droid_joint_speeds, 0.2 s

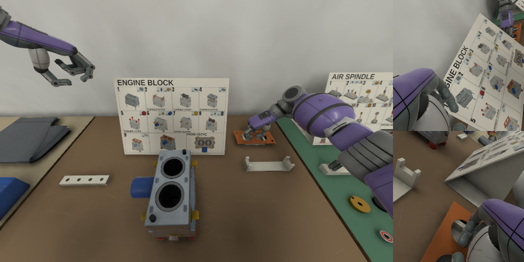R joints 94 37 -60 46 103 -84 -90, 591 -261 815, 0 -1 -100, -1 100 -1, 4, tips 17 32 106, 18 59 107, 6 43 72, -10 40 64. L joints 105 62 -38 89 95 -94 -19, 526 323 1102, -1 0 -100, -71 70 0, 10, tips 18 -29 106, 18 -65 108, 7 -44 74, -10 -40 66. Torso joints 383. Base. Head 0 45. Camera 182 0 1264, 71 0 -71, 0 -100 0

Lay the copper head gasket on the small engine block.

[0.04, 0.07, 0.03, 0.15, -0.01, -0.06, 0.13, 1.00, 0.004, 0.007, 0.002, 0.000, 0.000, 0.000, 0.000, 0.000, -0.013, 0.000, 0.000, -0.008, 0.00, 0.00, 0.00, 0.00, 0.00, 0.00, -0.01, 0.90, 0.000, 0.000, 0.000, 0.000, 0.000, 0.000, 0.000, 0.000, 0.000, 0.000, 0.000, 0.000, 0.000, 0.000, 0.000, 0.00, 0.00, 0.00]
